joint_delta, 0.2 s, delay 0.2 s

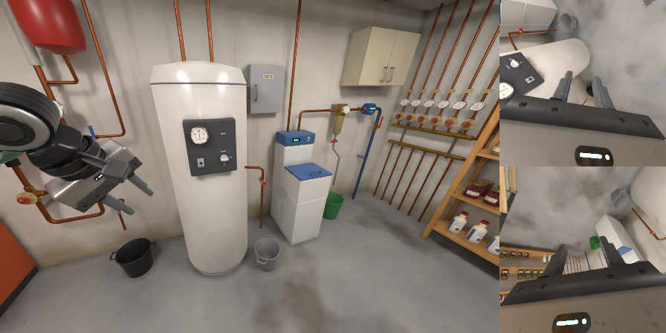R joints 103 94 -70 136 94 -92 53, 338 -340 330, 48 0 -88, 16 98 9, 61. L joints 136 93 -102 136 93 -94 -65, 340 339 330, 48 0 -88, -83 32 -45, 38. Torso joints 474. Base. Head 17 25. Camera 129 27 541, 87 26 -42, 28 -96 0

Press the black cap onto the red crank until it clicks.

R500501499499500501499500 L500499500501500500502500 B584489352
